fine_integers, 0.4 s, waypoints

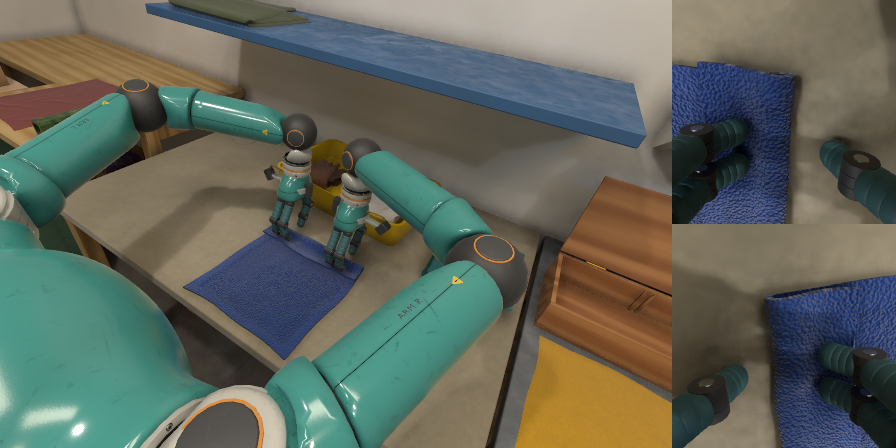R 547 -78 820, -5 -1 -100, -100 2 5, 42, tips 0 -30 145, 12 29 146, -12 29 146. L 550 72 819, -6 0 -100, 100 -1 -6, 42, tips 0 30 145, 12 -29 146, -12 -29 146. Base. Camera 55 -318 1342, 68 38 -62, 55 -83 10
54662,-7821,81954,21742,-22075,-444,4187,0,-3041,14528,1152,2851,14639,-1151,2860,14646,55014,7155,81918,-22020,-21856,704,4222,0,3035,14545,1152,-2908,14624,-1151,-2887,14647,0,0,0

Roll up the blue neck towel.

54699,-7827,81654,21742,-22090,-393,2083,0,-2541,14528,1152,2352,14639,-1152,2361,14646,55062,7147,81567,-22014,-21894,651,2108,0,2416,14545,1152,-2511,14624,-1152,-2390,14647,0,-16,-1
